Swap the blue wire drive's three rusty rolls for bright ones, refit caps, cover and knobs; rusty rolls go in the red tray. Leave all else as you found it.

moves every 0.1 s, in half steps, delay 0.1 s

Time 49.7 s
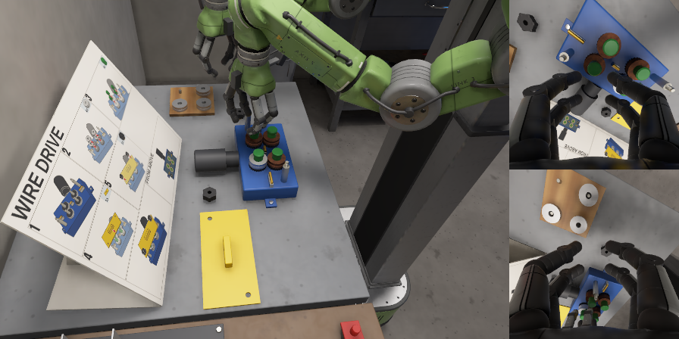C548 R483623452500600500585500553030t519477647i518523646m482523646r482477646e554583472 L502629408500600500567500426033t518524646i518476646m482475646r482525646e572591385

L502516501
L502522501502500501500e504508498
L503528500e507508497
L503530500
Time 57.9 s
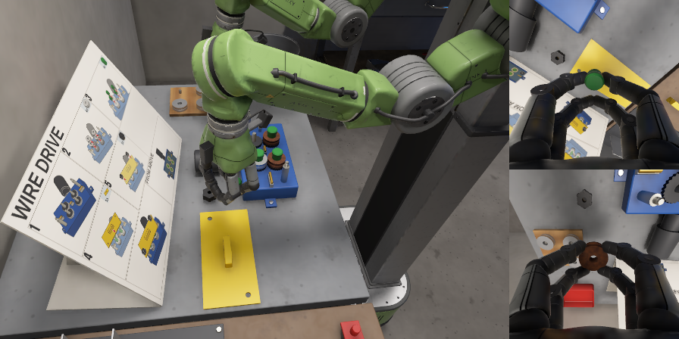C548 R480627442481598499514502401019t520483644i518518645m482511645r482486645e556599469 L493627357500600500567500426012t519514645i518486645m482495644r482505644e566584375

R399506571499504522500i501456470m501461471r501542470
R388510551499504522500t497530483i501456470m501461471r501542470
R382512532499506522500t497530484i501456470m501461471r501542471
R379514513498506523500i501456470m501461472r501542471
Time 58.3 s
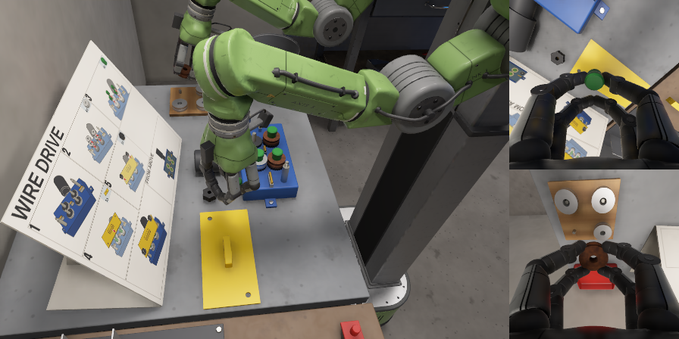C548 R457629456467594499511503401019t520483644i518518645m482511645r482487645e549600472 L493627357500600500567500426012t519514645i518486645m482495644r482505644e566584375

R379516495498506523500i502456470m502461472r502541471
R377518487498506523500i502456470m502461472r502541471
R378518483496504524500i502456470m502461472r502541471
R379518481496504524500i502456470m502461472r502541471
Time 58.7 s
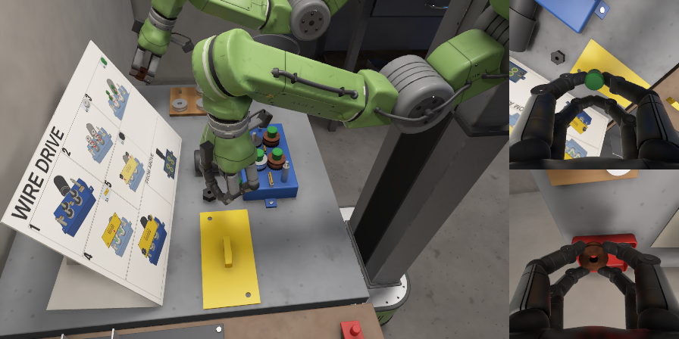C548 R430634455454589500506504400019t520483644i518518645m482511645r482487645e535596470 L493627357500600500567500426012t519514645i518486645m482495644r482505644e566584375

R381516482496504524500i502456470m502461472r502541471
R391514482496504524500i502456470m502461472r502541471
R410512486496504524500i502456470m502461472r502541471
R442506489496502519500i502455470m502461472r502541471
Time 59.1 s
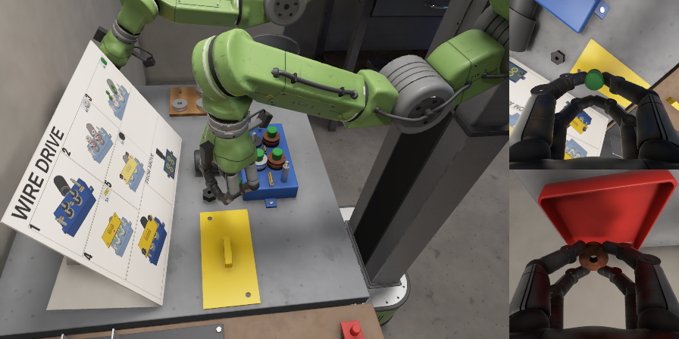C548 R404638452441581500502502400019t520483644i518518645m482511645r482487645e519586467 L493627357500600500567500426012t519514645i518486645m482495644r482505644e566584375

R477500494i502455470m502461472r502541471
Ri502455469m502461472r502541471
Ri502455469m502461472r502541471
Ri502455469m502461472r502541471
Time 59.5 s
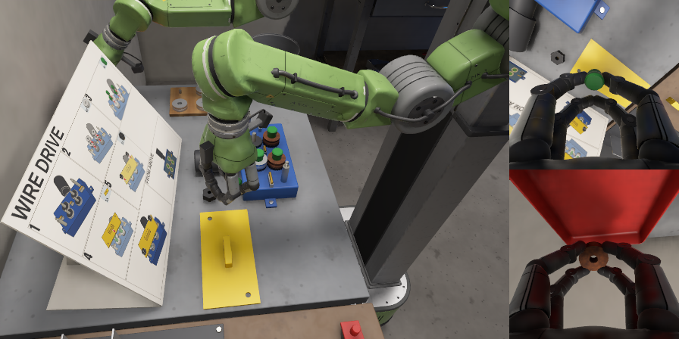C548 R398639452436577500502501400019t520483644i518518645m482511645r482487645e514582466 L493627357500600500567500426012t519514645i518486645m482495644r482505644e567584375

R501496498i502455469m502461472r502541471
Ri502455469m503461472r503541471
R501496498i502455469m503461472r503541471
Ri503455469m503461472r503541471
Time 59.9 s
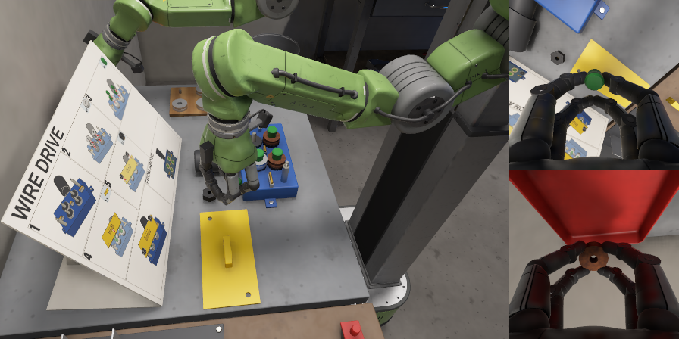C548 R398639451436577499502501400019t520483644i518518645m482511645r482487645e514582466 L493627357500600500567500426012t519514645i518486645m482495644r482505644e566584375

Ri503455469m503461472r503541471
Ri503455469m503461472r503541471
Ri503455469m503461472r503541471
R503498500500502500500i503455469m503461472r503541471
R504504498499510502500i503455468m503461472r503541471
R505512496497514500500i503455468m503461472r503541471
